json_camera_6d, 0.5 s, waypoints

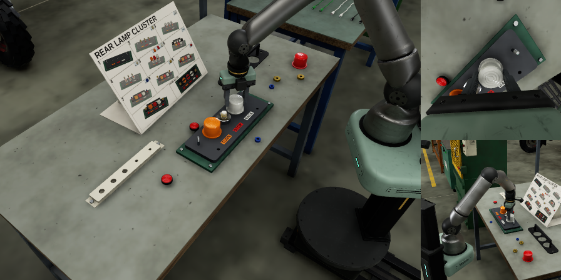R 87 -135 1157, -1 69 73, 97 -19 18, 53. Base. Camera 810, 1 -69 -73
{"arm": {"position": [0.087, -0.135, 1.157], "rotation": [-0.261, -0.701, 0.663, 0.965, -0.186, 0.184], "gripper": 0.053}, "base": [0.000, 0.000, 0.000]}

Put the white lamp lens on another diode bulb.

{"arm": {"position": [0.087, -0.133, 1.160], "rotation": [-0.262, -0.702, 0.663, 0.965, -0.186, 0.184], "gripper": 0.072}, "base": [0.000, 0.000, 0.000]}
